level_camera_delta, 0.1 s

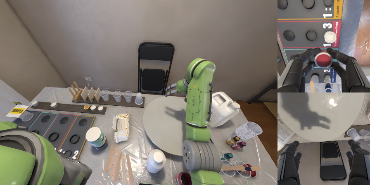R 242 485 414, 3 94 34, -99 -2 14, 126, tips 18 -74 147, 18 74 147, -18 74 147, -18 -74 147. L -652 614 194, -1 100 0, -14 0 -99, 14, tips 19 14 146, 18 -16 145, -18 -17 146, -18 16 146. Base. Camera 788, 0 75 66, 100 0 0

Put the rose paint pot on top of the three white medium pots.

R499500500500500500500 L499501500500500500486t500495498i500508497m500508498r500493497 B503466515
